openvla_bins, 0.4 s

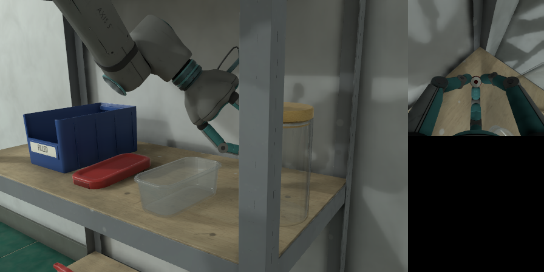R 112 9 727, 73 64 22, -25 56 -79, 22, tips 0 -22 178, 18 11 178, -17 9 178. Camera 265, -2 -97 -23

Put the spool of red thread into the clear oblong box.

100 115 122 127 102 123 10 128 127 128 129 129 128 126 129 129
